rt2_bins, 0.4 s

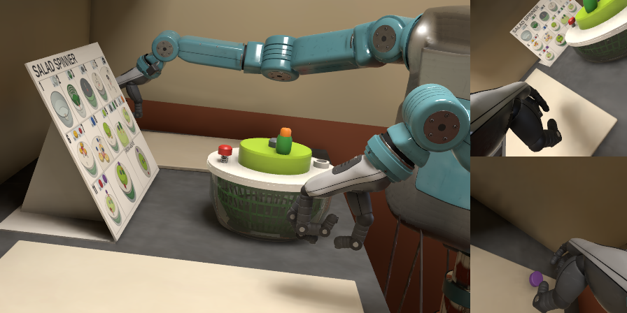R 333 -828 57, 0 0 -100, 54 -84 0, 25, tips 17 19 106, 17 75 108, 6 44 74. L 572 47 86, 0 0 -100, -57 82 0, 10, tips 18 -29 107, 18 -65 108, 7 -44 74. Base. Camera 1218 541 402, -67 -70 -25, -74 66 11

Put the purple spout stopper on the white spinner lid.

0 128 128 101 128 128 128 188 128 128 128 128 128 128 128 128 128 128 128 128 128 128 128 229 128 128 128 128 128 128 128 128 128 128 128 128
